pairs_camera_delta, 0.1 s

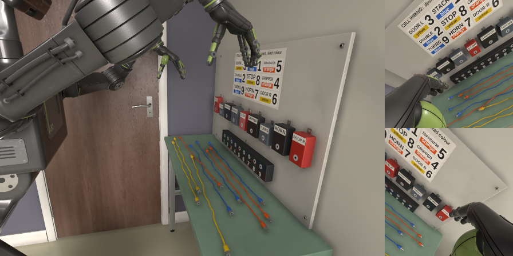R 101 -177 566, -2 96 29, 94 -7 33, 96, tips 15 -12 123, 21 106 124, 4 106 125, -13 107 122, -28 104 102. L -99 -242 994, -2 96 29, -94 7 -33, 96, tips 15 12 123, 21 -106 124, 4 -106 125, -13 -107 122, -28 -104 102. Base. Camera 497, 2 -96 -29

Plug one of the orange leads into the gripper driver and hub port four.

R: position x=+0 y=+0 z=-3 rotation rx=+0.1 ry=+0.0 rz=-0.1 | L: position x=+0 y=-1 z=-3 rotation rx=+0.0 ry=+0.0 rz=+0.0 | base forward=+4 left=+5 turn_left=-0.1
